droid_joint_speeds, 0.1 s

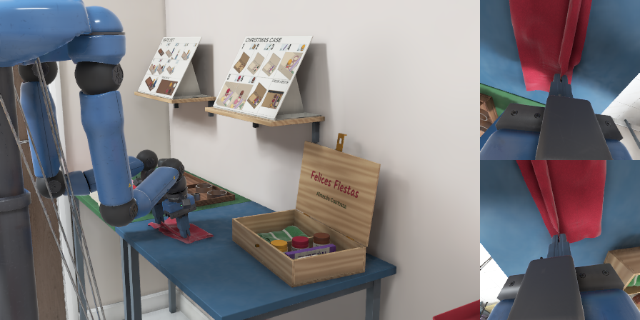R joints -31 2 101 -6 -95 -56, 435 -26 29, 17 -1 -98, 98 -6 18, 2. L joints -11 -4 108 -1 -94 -83, 441 149 29, 17 -1 -99, -98 6 -17, 2. Torso joints 730. Base. Camera -522 -1534 662, 61 77 -21, 78 -62 -1

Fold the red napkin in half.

[0.00, 0.00, 0.00, 0.00, 0.00, 0.00, 0.72, 0.00, 0.00, 0.00, 0.00, 0.00, 0.00, 0.72, 0.000, 0.000, 0.000, 0.00]
